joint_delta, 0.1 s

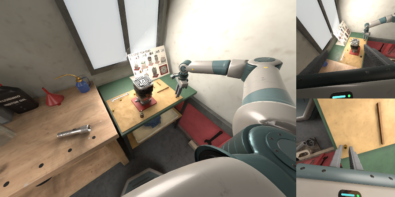R joints 87 67 -105 93 -92 72 -47, 572 -510 47, 0 0 -100, 95 -30 0, 23. L joints 100 53 -32 113 -69 89 18, 488 202 650, 47 -71 -53, -84 -55 -1, 128. Torso joints 715. Base. Head -24 47. Camera 128 -34 640, 62 -28 -73, -41 -91 0

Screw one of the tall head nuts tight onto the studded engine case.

R497499500498500498474500 B500500500
